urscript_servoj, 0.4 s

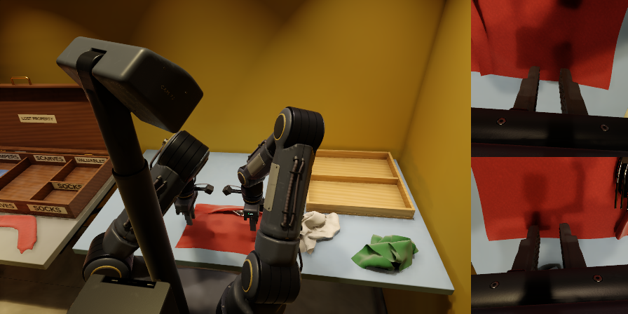R joints -16 33 -1 118 -31 39 -48, 385 -119 835, 0 0 -100, 100 -1 0, 22. L joints -67 61 -70 117 -129 -49 61, 388 114 835, 0 0 -100, -100 1 0, 22. Torso joints 465. Base. Camera -358 -233 1634, 81 17 -56, 16 -98 -7
servoj([-0.2848, 0.5722, -0.0100, 2.0568, -0.5381, 0.6829, -0.8350]) # right
rq_move(204) # right
servoj([-1.1640, 1.0730, -1.2205, 2.0430, -2.2563, -0.8592, 1.0597]) # left
rq_move(205) # left
set_torso([0.465])
set_base([0.000, 0.000, 0.0000])

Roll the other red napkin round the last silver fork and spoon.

servoj([-0.3654, 0.5351, -0.0117, 2.1666, -0.5506, 0.6418, -0.7285]) # right
servoj([-1.2713, 1.0409, -1.2365, 2.1610, -2.2426, -0.8247, 1.0669]) # left
